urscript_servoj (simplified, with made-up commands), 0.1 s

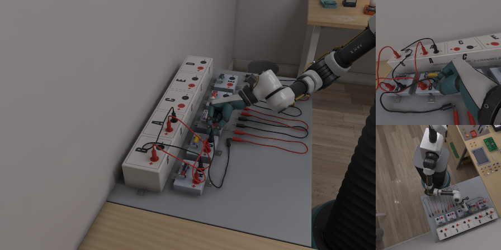R joints 2 34 106 -2 -56 104, 528 -437 883, 70 24 -67, 33 -94 1, 0, tips 17 38 124, 17 53 126, 6 44 64, -10 43 57, -22 41 52. Torso joints 314. Base. Camera 1112 161 1576, -49 -60 -63, -77 64 -2
servoj([0.0335, 0.5967, 1.8539, -0.0277, -0.9732, 1.8187])
rq_move(255)
set_thumb([0.017, 0.038, 0.124])
set_index([0.017, 0.053, 0.126])
set_middle([0.006, 0.044, 0.064])
set_ring([-0.010, 0.043, 0.057])
set_little([-0.022, 0.041, 0.052])
set_torso([0.314])
set_base([0.000, 0.000, 0.0000])

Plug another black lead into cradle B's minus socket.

servoj([0.0327, 0.6091, 1.8686, -0.0060, -1.0012, 1.8170])
set_thumb([0.016, 0.041, 0.122])
set_index([0.017, 0.052, 0.123])
set_middle([0.006, 0.044, 0.070])
set_ring([-0.011, 0.043, 0.061])
set_little([-0.021, 0.040, 0.056])
set_base([0.000, 0.000, 0.0001])
